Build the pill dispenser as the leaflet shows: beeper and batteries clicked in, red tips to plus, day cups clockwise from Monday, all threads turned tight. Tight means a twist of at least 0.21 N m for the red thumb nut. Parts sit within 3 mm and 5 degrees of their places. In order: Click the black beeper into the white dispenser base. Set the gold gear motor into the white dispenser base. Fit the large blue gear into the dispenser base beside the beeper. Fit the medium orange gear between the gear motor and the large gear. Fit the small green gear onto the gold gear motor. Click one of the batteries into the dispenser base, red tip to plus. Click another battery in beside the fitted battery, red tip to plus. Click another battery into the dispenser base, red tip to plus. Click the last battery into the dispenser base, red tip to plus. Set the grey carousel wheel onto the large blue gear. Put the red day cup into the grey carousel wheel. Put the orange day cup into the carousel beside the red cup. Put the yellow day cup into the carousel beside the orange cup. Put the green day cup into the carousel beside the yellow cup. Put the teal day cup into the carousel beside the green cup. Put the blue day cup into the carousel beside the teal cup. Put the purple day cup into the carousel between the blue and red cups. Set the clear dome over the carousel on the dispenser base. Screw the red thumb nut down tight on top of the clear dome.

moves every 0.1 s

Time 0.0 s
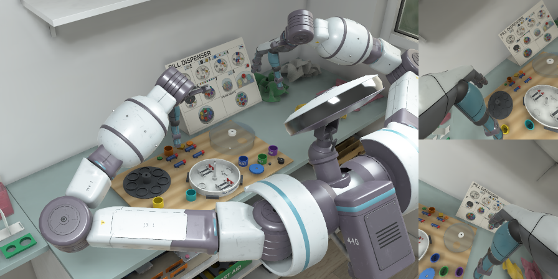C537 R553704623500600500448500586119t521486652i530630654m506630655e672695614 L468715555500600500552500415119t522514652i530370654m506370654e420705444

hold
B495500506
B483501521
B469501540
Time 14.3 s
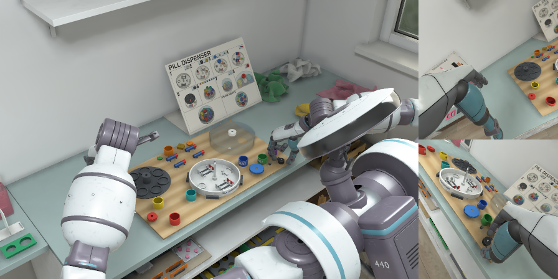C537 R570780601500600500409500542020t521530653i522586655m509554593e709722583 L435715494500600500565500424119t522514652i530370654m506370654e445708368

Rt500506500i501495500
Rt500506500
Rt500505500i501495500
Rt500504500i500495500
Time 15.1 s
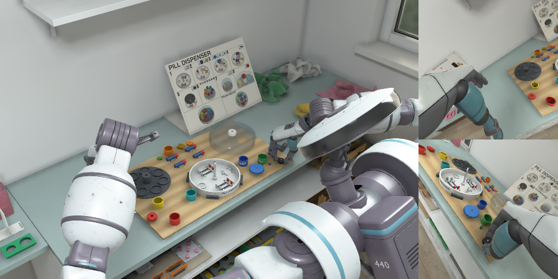C537 R570780601500600500409500542008t521538654i523579655m509554593e709722583 L435715494500600500565500424119t522514652i530370654m506370654e445708368

Rt502515495i503484495m500499496
Rt502517495i502483495
Rt502517495i502483495m500500496
Rm500500496
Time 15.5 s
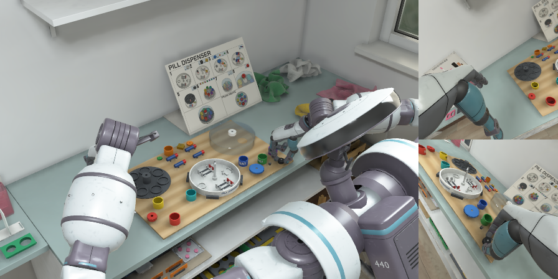C537 R570780601500600500409500542006t521539653i523578655m509554589e709722583 L435715494500600500565500424119t522514652i530370654m506370654e445708368

Rm500500496
Rm500500496
hold
R500497500m500500496
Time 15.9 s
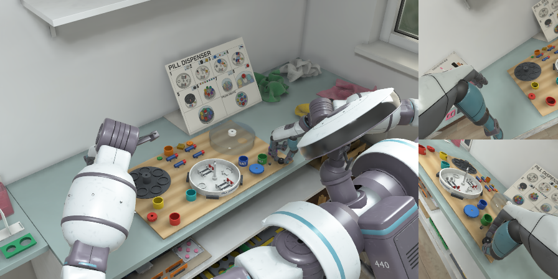C537 R570780601500600500409500542006t521539653i523577655m509554584e709722583 L435715494500600500565500424119t522514652i530370654m506370654e445708368

R499491500
R495483498m500501497
R488477495500501500500
R477474489500503499500
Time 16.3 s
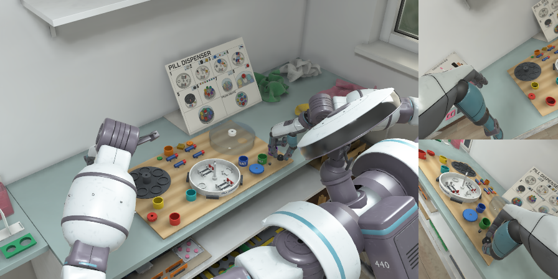C537 R568774600500600500410500543006t521539653i523577655m509555580e707723585 L435715494500600500565500424119t522514652i530370654m506370654e444708368

R466472485500504500500m500501498
R455474480500504500500
R447475476500505500500e429529536
R442478473500506500500
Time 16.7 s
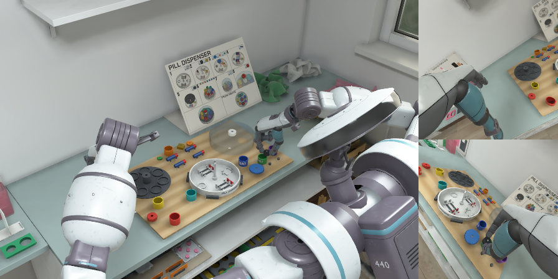C537 R551764593500600500412500548007t521539653i523577655m509556578e686734597 L435715494500600500565500424119t522514652i530370654m506370654e444708368

R440480473500506500500
R439484472500506500500
R439486472500506500500e408512518
R439490471500506500500e412506512
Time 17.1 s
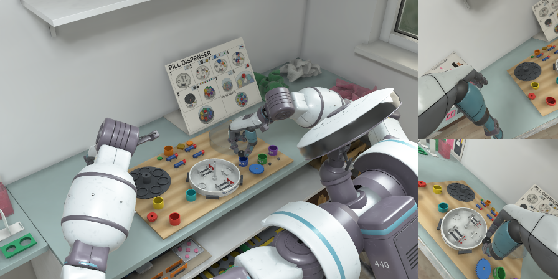C537 R527756582501600499417501555007t521539653i523577655m509556578e651742607 L435715494500600500565500424119t522514652i530370654m506370654e444708368

R439493472500506500500
R443499474501506500500
R449504477501505500500
R459510481500504500500
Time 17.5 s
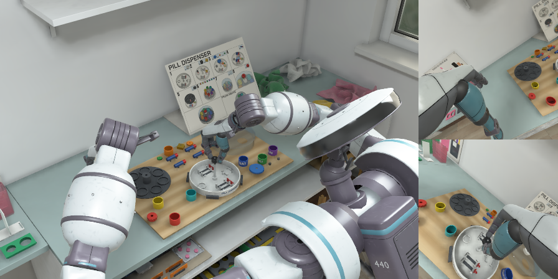C537 R504755571502600500421501562007t521539653i523577655m509556578e619744607 L435715494500600500565500424119t522514652i530370654m506370654e444708368

R469515485500503501500
R481524491500502501500e484511494
R491533496e500514495
R498536499
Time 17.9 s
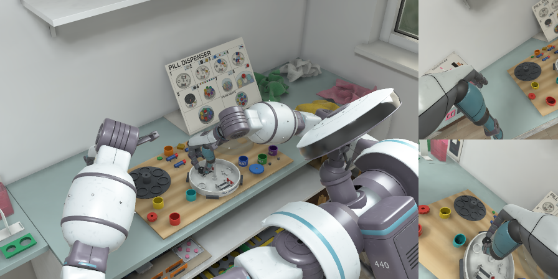C537 R495764567502600500423501564007t521539653i523577655m509556578e610748605 L435715494500600500565500424119t522514652i530370654m506370654e444708368

R501533500
R501525500t504517495
R500518500
R500510500
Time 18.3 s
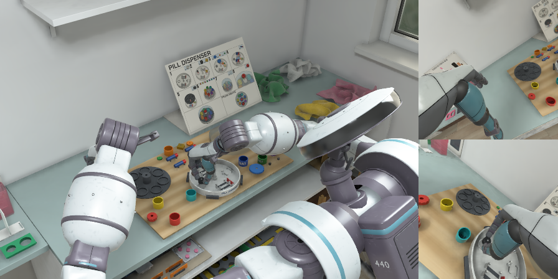C537 R495775567501600500423501564007t522539653i523577655m509556578e613754603 L435715494500600500565500424119t522514652i530370654m506370654e445708368

hold
hold
R500500500
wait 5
R501501500
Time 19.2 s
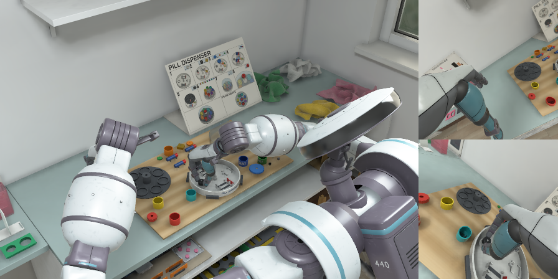C537 R495776567501600500423501564007t522539653i523577655m509556578e613755603 L435715494500600500565500424119t522514652i530370654m506370654e445708368

R501503499
R500504500
R500504500
R500504500
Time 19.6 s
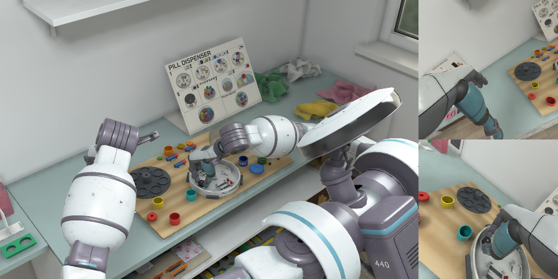C537 R495778567501600500423501564007t522539653i523577655m509556578e614756603 L435715494500600500565500424119t522514652i530370654m506370654e445708368

R500504500
R500504500
hold
hold
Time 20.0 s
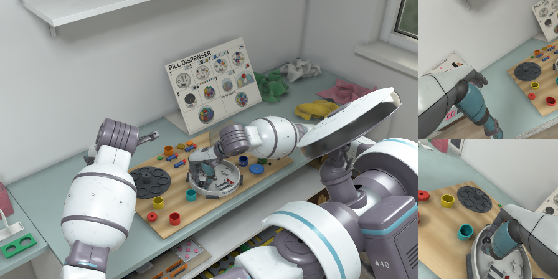C537 R495779567501600500423501564007t522539653i523577655m509556578e614756602 L435715494500600500565500424119t522514652i530370654m506370654e445708368

hold
Rt501512497i502488497
Rt500503499i500497499
Rt500499500i500501500
hold
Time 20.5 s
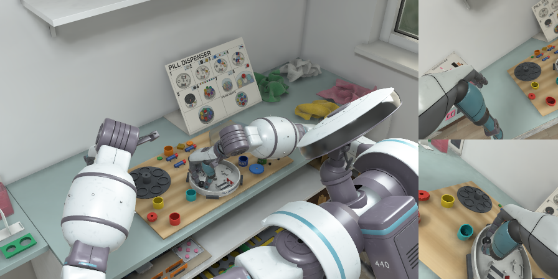C537 R495779567501600500423501564009t522538653i523579655m509556578e614756602 L435715494500600500565500424119t522514652i530370654m506370654e445708368

Rt500499500i500501500
hold
Rt500497500i499503500
Rt500496500i499504500
hold
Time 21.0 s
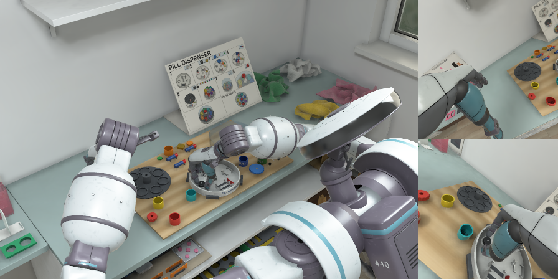C537 R495779567501600500423501564014t522534653i523582655m509556578e614756602 L435715494500600500565500424119t522514652i530370654m506370654e445708368

Rt501499500i500503500
hold
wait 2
R500496500
R500491500e497493503
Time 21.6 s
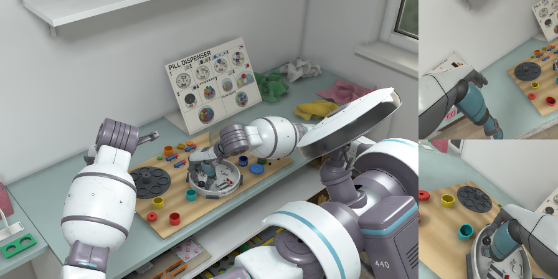C537 R495778567501600500423501564015t523534653i523584655m509556578e614756602 L435715494500600500565500424119t522514652i530370654m506370654e445708368

R500488500i500499500m500499504e496491503
R501489500t499500500m500499515
R505493497t499503500i500497500m500499513
R510497494t499500500i500499500m500502506
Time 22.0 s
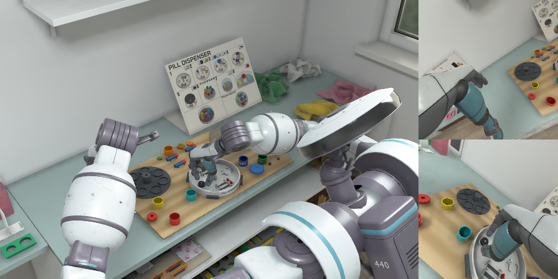C537 R496774566501600500423501564013t522535653i523582655m509554591e613754603 L435715494500600500565500424119t522514652i530370654m506370654e444708368

R513499493m500500503
R513500493
R508500495m500499502
hold
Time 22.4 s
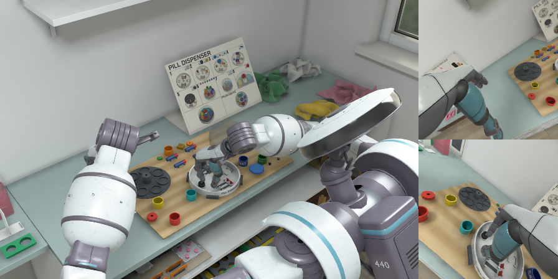C537 R501774564501600500423501564014t522534653i523583655m509554593e616754604 L435715494500600500565500424119t522514652i530370654m506370654e444708368

hold
hold
hold
R500501500
R500503500
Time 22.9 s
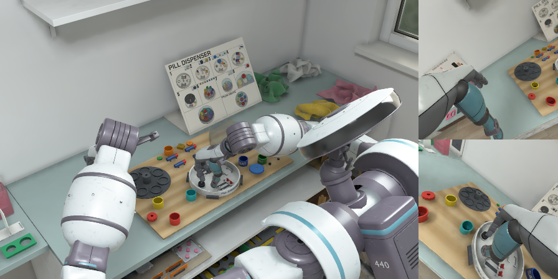C537 R500774564501600500423501564014t522534653i523583655m509554593e616754604 L435715494500600500565500424119t522514652i530370654m506370654e444708368

R500505500
R500506500
R500506500
R501508500
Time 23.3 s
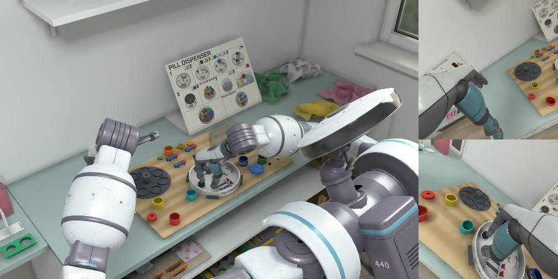C537 R500775564500600500423500564013t522534653i523582655m509554593e616755603 L435715494500600501565500424119t522514652i530370654m506370654e444708368

R501510500
R501512500
R500513500
R500515500
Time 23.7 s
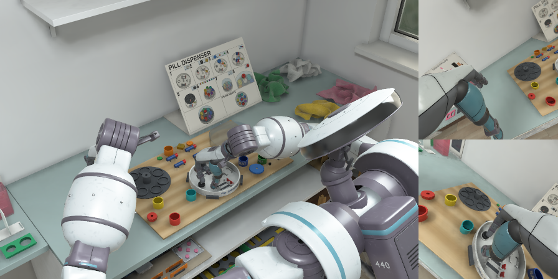C537 R500776564499600501423498564013t522534653i523581654m509554593e617756603 L435715494500600501565500424119t522514652i530370654m506370654e444708368

R499501501500500500500
R500501500499500498500
R500501500i500502501
hold
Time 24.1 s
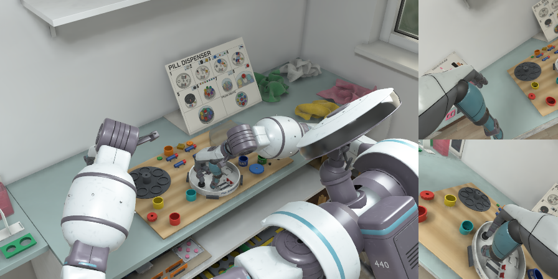C537 R500776564499600501423499564014t522534653i523582655m509554593e617756603 L435715494500600500565500424119t522514652i530370654m506370654e444708368

hold
hold
R500496501i500499500
R498491503500502499500t500498500i500501499
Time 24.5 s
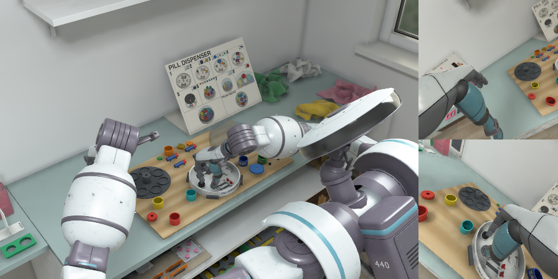C537 R500775564500600500423500564014t522534653i523583655m509554593e616756603 L435715494500600500565500424119t522514652i530370654m506370654e444708368

R495487509500505500500t500496500i499503499
R492488515500509500500i499503500
R490490524500514500500
R487493530500518500500e484492500
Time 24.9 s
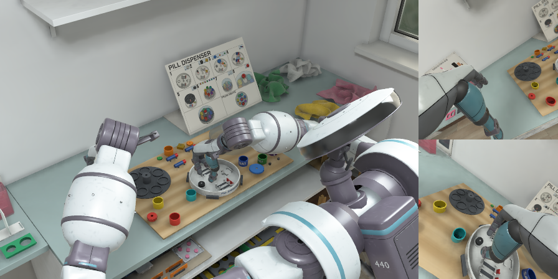C537 R498770569500600500431500573019t521530653i522586655m509554593e612754603 L435715494500600500565500424119t522514652i530370654m506370654e444708368

R484495536500521499500e481492499
R483496539500523499500e478490499
R482497540500524500500e479481502
R481498540501524500500e480469505
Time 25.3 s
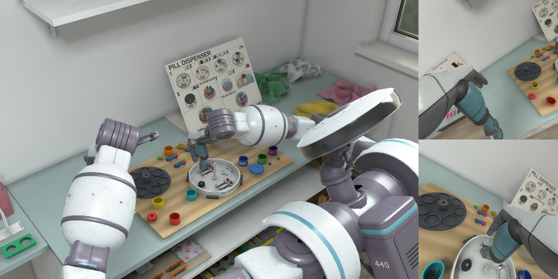C537 R491769584501600499457501590020t521530653i522586655m509554593e605749603 L435715494500600500565500424119t522514652i530370654m506370654e444708368

R481498542501525500500e479462505
R481499541500525500500e478461504
R481502541500525500500e476464501
R481502541501524499500e475463499
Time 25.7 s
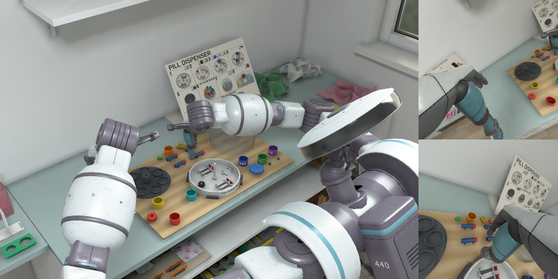C537 R484768601501600499490501600020t521530653i522586655m509554593e596734605 L435715494500600500565500424119t522514652i530370654m506370654e444708368

R482503539501523499500e473465496
R484504536501521500500e475467495
R486506531500519500500e478472494
R488507527500516500500e478480493
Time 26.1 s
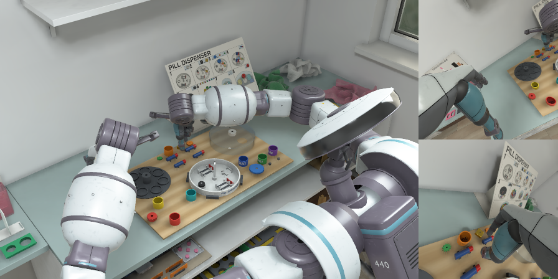C537 R477769616501600499521500598020t521530653i522586655m509554593e585721603 L435715494500600500565500424119t522514652i530370654m506370654e444708368

R490508522500513500500e480492492
R492508517501510500500e485499493
R495509510501506500500
R498509504
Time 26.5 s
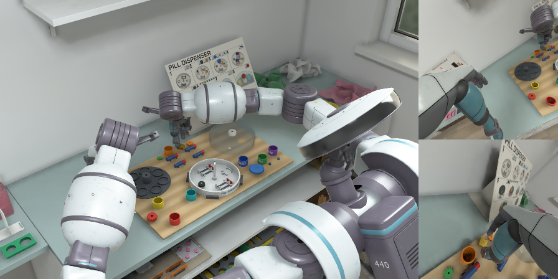C537 R474773623501600499535500594020t521530653i522586655m509554593e579720600 L435715494500600500565500424119t522514652i530370654m506370654e444708368

R500506501
hold
hold
hold
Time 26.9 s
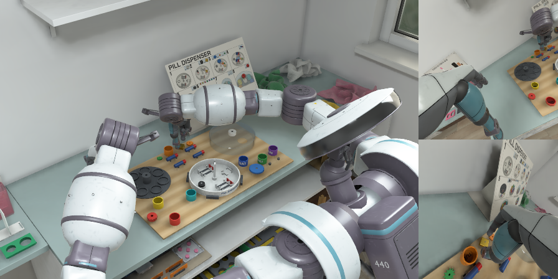C537 R474774624501600500535500594020t521530653i522586655m509554593e579720600 L435715494500600500565500424119t522514652i530370654m506370654e444708368

hold
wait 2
R501500501500501500500
R501501502
R502505503501501501500
